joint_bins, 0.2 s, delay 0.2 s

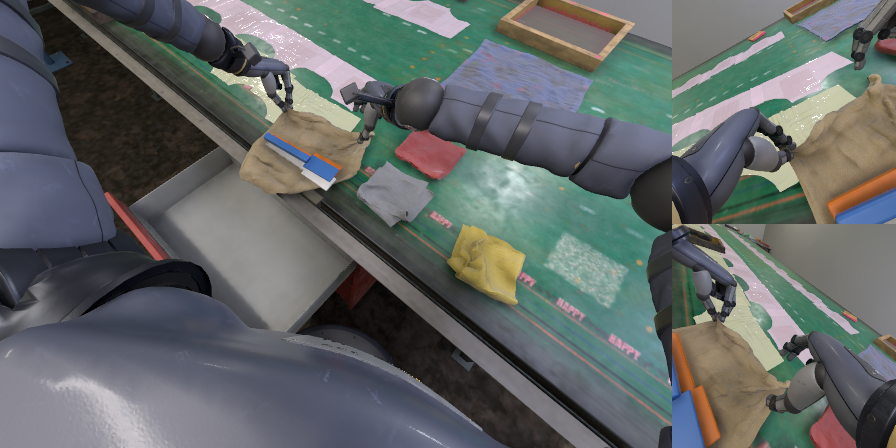R joints 84 9 -97 87 41 -47 80, 582 156 913, 8 33 -94, 90 37 21, 65, tips 15 6 124, 24 86 125, 6 86 126, -10 40 66, -21 39 60. L joints -56 139 7 84 27 21 108, 602 359 883, -3 -24 -97, -96 27 -3, 0, tips 15 -39 125, 25 -48 125, 8 -50 126, -10 -43 56, -22 -42 51. Torso joints 654. Base. Head 22 62. Camera 110 25 1346, 43 18 -88, 38 -93 0

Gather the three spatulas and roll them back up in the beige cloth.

124 110 134 124 124 98 150 170 128 128 128 128 128 128 128 128 128 128 128 128 128 128 128 124 127 129 121 129 139 130 0 128 128 128 128 128 128 128 128 128 128 128 128 128 128 128 128 128 128 128 128 128
